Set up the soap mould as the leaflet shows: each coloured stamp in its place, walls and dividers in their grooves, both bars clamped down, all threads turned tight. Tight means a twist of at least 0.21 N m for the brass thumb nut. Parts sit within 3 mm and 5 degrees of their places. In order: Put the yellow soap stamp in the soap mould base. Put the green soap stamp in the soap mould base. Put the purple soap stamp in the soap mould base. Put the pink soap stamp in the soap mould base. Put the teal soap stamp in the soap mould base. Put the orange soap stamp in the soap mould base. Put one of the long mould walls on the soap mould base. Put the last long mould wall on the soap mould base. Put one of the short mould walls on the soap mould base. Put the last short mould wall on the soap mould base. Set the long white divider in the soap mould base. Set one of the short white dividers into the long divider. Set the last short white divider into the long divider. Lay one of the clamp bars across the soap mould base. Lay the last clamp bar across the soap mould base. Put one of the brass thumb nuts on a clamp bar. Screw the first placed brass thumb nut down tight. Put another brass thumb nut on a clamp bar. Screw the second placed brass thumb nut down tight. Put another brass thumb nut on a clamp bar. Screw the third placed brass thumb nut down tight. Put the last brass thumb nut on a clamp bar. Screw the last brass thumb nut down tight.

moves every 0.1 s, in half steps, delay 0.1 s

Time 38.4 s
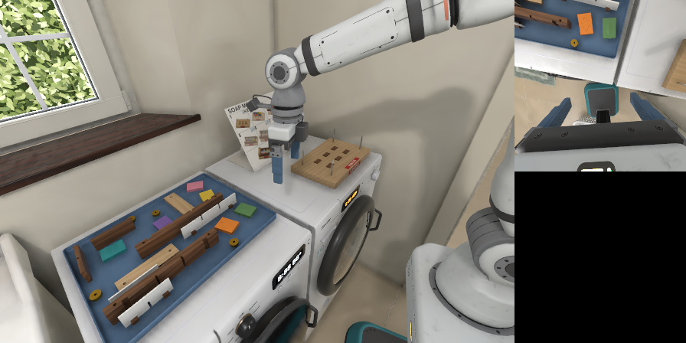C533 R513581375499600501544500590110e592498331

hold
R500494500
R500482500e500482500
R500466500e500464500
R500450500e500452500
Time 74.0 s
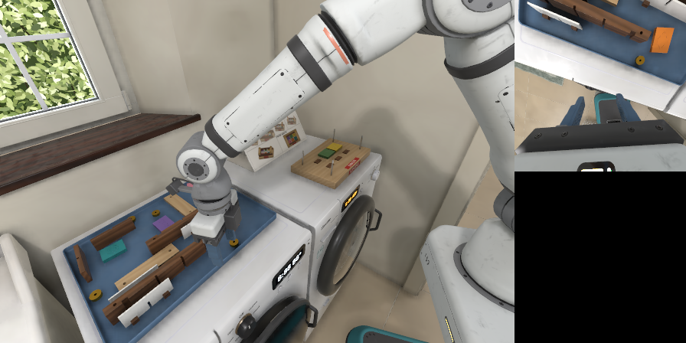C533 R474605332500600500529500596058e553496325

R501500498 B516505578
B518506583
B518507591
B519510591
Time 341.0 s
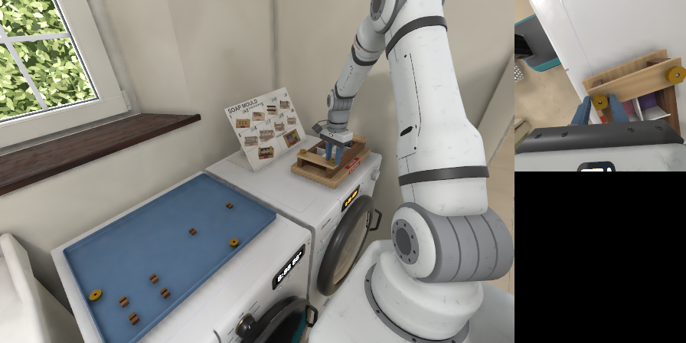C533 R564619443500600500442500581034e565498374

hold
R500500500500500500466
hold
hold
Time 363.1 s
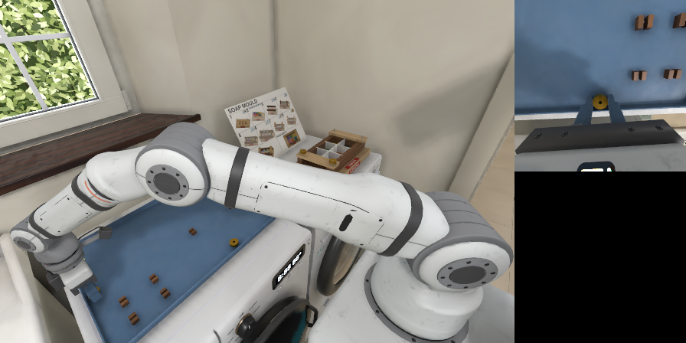C533 R387638333500600500576500435027e471541321

R545446534500496500500
R568458550500494500500
R588470560498492499500
R595480567498492499500
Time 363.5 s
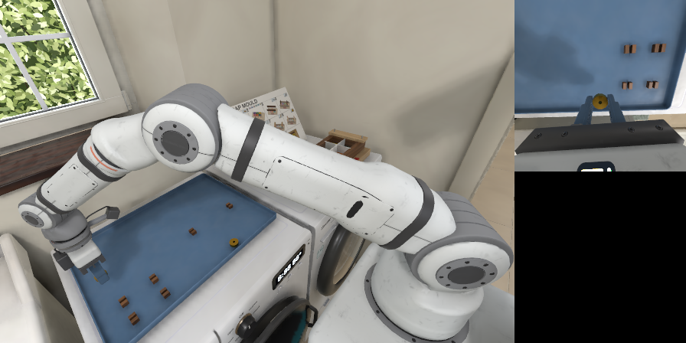C533 R395628339499600500578501437027e478528324

R598486569501492498500
R597486571501492498500
R598484569501492498500
R598486569498492499500
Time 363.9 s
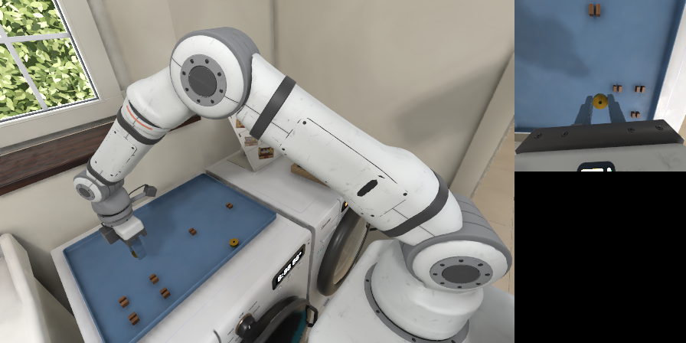C533 R414624352499600500581501442027e489513331

R598488569500492500500
R597486571500492500500
R597486571501492498500
R597486571500492497500
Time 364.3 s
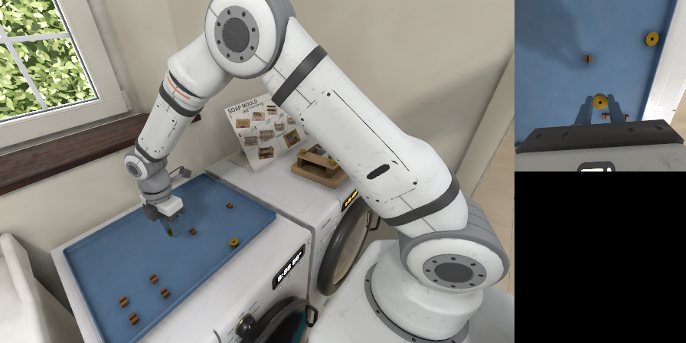C533 R434622367499600500584501446027e500504338

R598488569501492498500
R598486569500492500500
R596486569500492500500
R596486569500492500500
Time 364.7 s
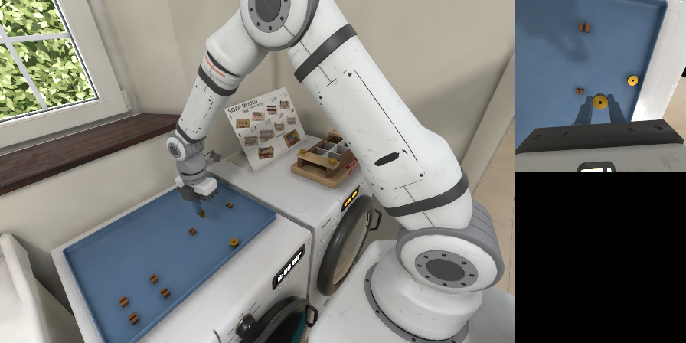C533 R454619381499600500587501451027e512497344

R596488569501490498500
R597486571501490498500
R597486571500492497500
R597488571498492499500
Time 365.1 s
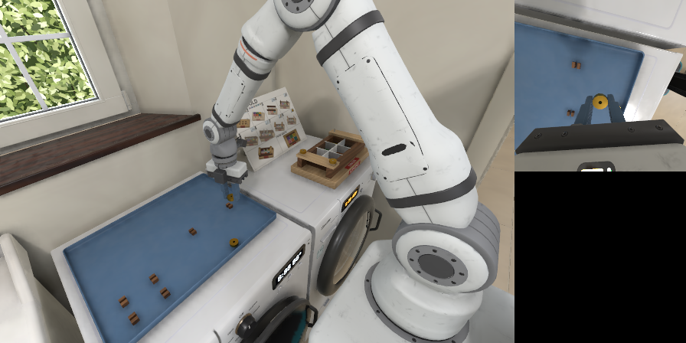C533 R474617395499600500590501457027e523493349

R596488569500492500500
R596486569500492500500
R596486569501492498500
R597488571501492498500
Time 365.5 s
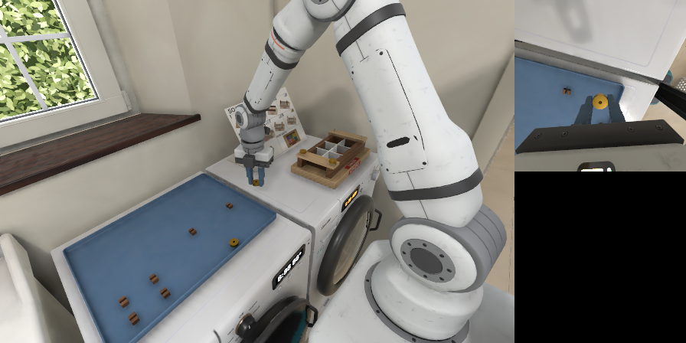C533 R494614409499600500593500462027e533491354

R597488571501492498500
R597486571500492500500
R596486569500492500500
R596488569500492500500
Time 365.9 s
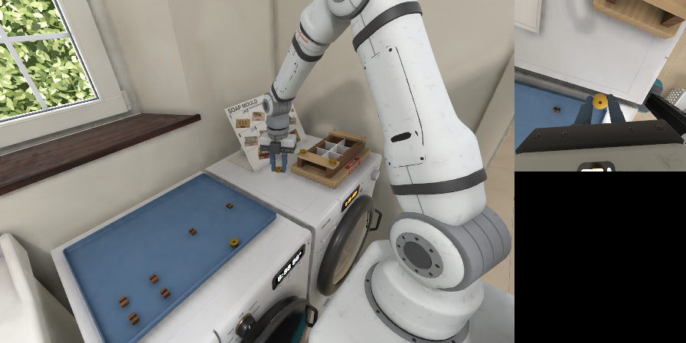C533 R514612423500600500595500468027e542491360

R594488571501492498500
R596488572501490498500
R597488571500490500500
R597488571500492500500
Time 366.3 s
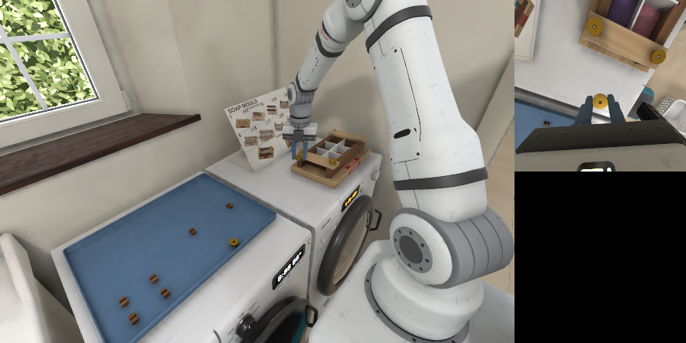C533 R533609437500600500596500474027e551494366

R597488571501492498500
R596488569501492498500
R596488569500492500500
R596486572500492500500
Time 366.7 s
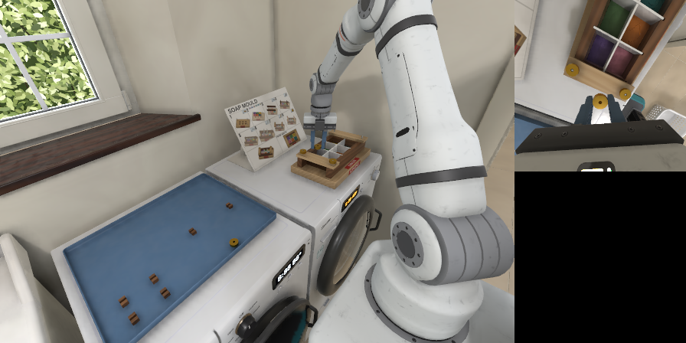C533 R553607451500600500598500480027e560498374

R596488572500492500500
R597488571501492498500
R597488571503492500500
R597488571503492500500
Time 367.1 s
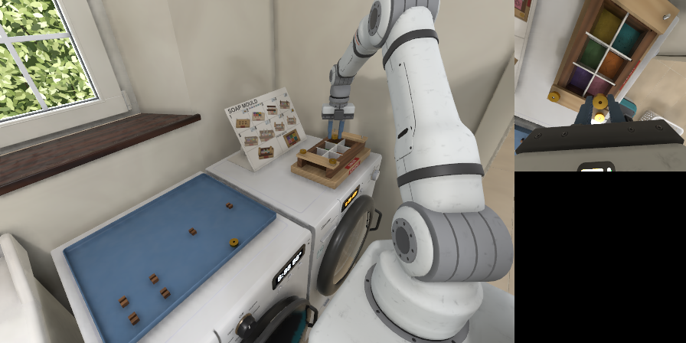C533 R573604466500600499599500485027e569506382

R597488571500492500500
R597488571500492500500
R596490572500492500500
R591494568501492498500
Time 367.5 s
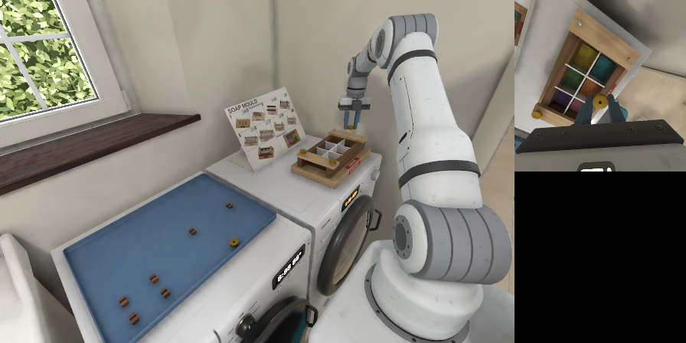C533 R593601480500600499600500491027e578519392

R579506558501492498500
R560522543
R534536525
R512540510
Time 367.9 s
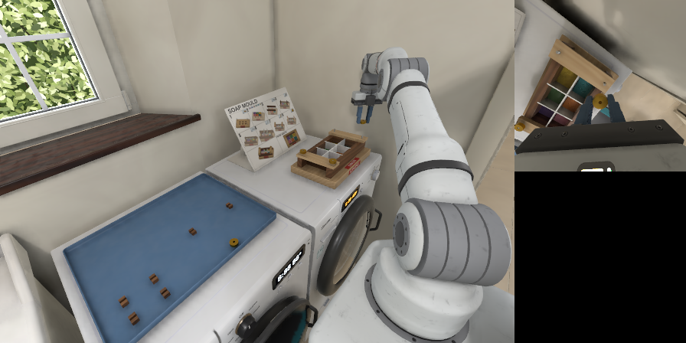C533 R609603491500600500600500496027e587541401

R499526502
hold
hold
hold
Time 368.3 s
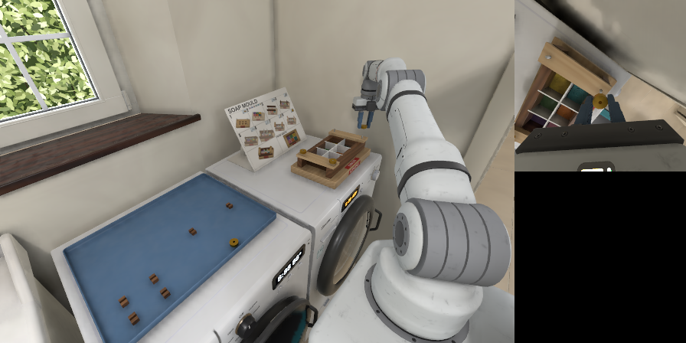C533 R611608493500600500600500496027e588546402

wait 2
R501512498
R501526498
R503536497
R503534497
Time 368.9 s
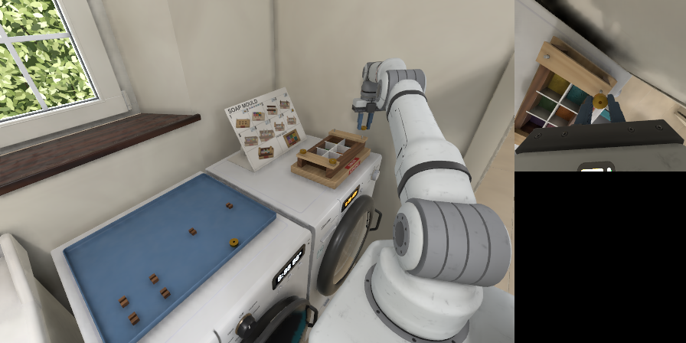C533 R611611492500600500600500496027e588546403

R501524498
R501516498
R498514499
R498514499
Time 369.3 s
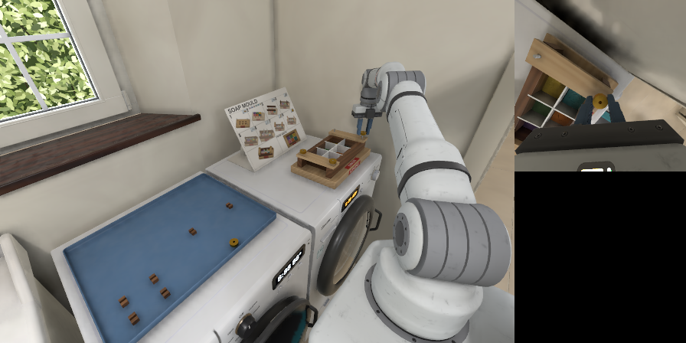C533 R611616492500600500600500496027e588546403

R500512500
R500512500
hold
hold
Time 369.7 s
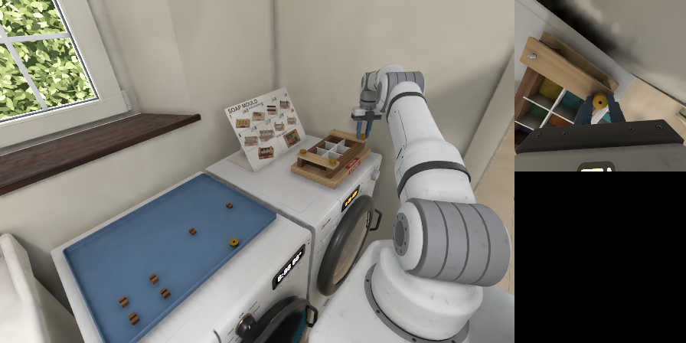C533 R611619492500600500600500496027e588547403

R500504500500542500500
R500504500500586500500
R500504500500610500500
R500504500500612500500
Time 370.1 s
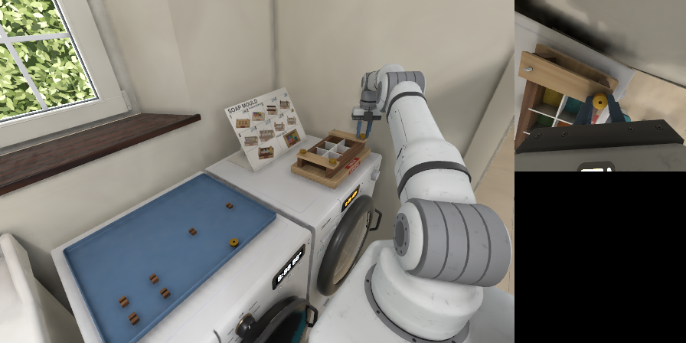C533 R611619492500600500595500469027e588547403

R500504500500614500500
R500504500498614499500
R500504500498614499500
R500504500498614499500
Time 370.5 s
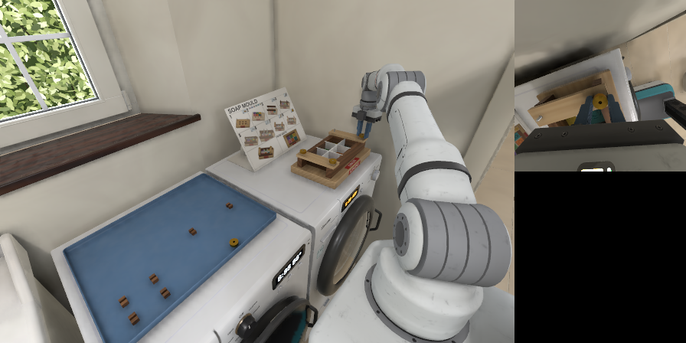C533 R611619492500600500546500411027e588547403

R500504500500614500500
R500504500500612500500
R500504500498612499500
R500504500498614499500
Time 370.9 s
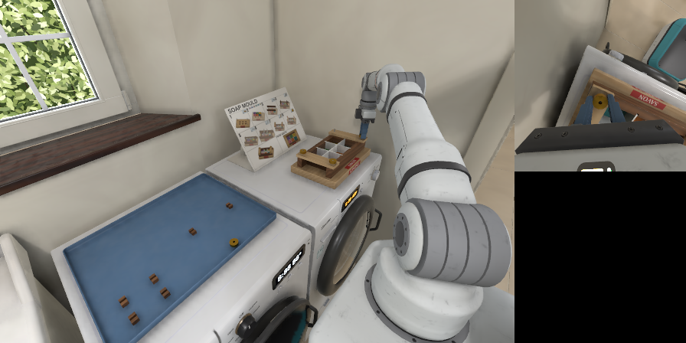C533 R611619492500600500470500405026e588547403

R500504500500614497500
R500504500501614498500
R499504502500614500500
R500504500500606500500
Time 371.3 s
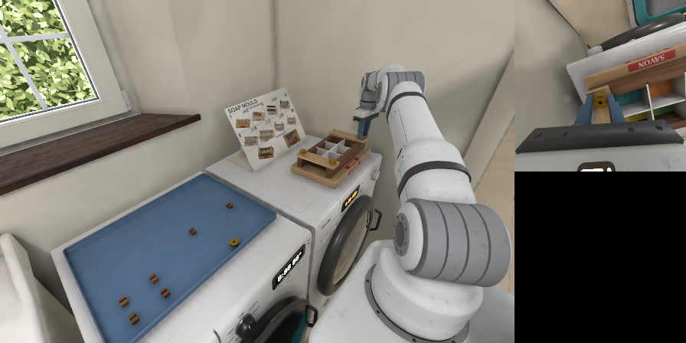C533 R611619492500600500411500454026e588547403

R500504500498570499500
hold
hold
R500504500500502500500
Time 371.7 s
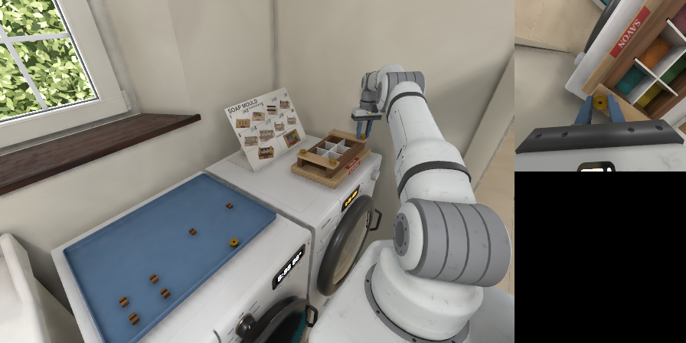C533 R611619492500600500400500502026e588547403

hold
hold
R500504500500500500510
R500504500500500500507
hold
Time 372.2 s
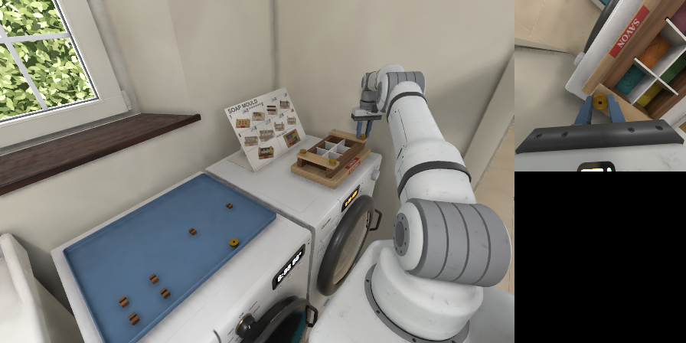C533 R611619492500600500400500503026e588547403

hold
hold
R500498500
R500498500500476500500
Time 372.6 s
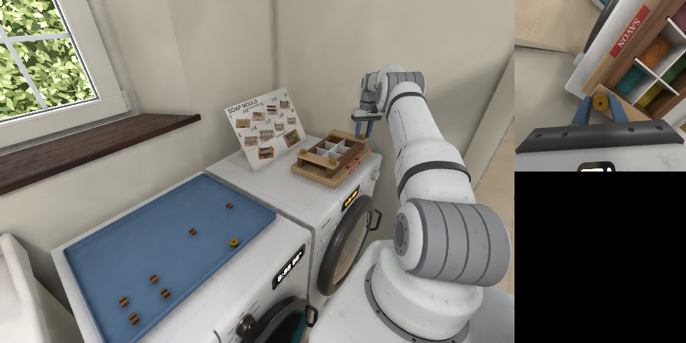C533 R611620492500600500400500503033e588547403

R500500500500434500500
R500500500500402500500
R500500500502390501500
R500498500500388503500
